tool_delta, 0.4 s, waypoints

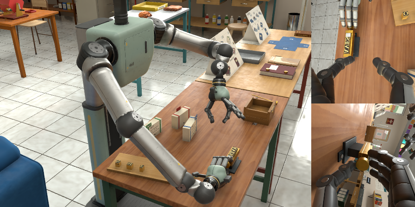R 259 855 1098, 49 16 86, -14 -96 26, 26, tips 0 -24 145, 23 18 146, 0 20 147, -23 20 146. L 252 738 1272, -7 82 -57, -84 26 48, 38, tips 0 29 145, 23 -103 129, 0 -27 147, -23 -102 129. Base. Camera 1714, -1 46 89, 100 3 0

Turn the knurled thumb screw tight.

R499500500500501601482t500518494i500492497m500489497r500491498 L500500500500500500499t500500500i500500500m500500500 B500500500
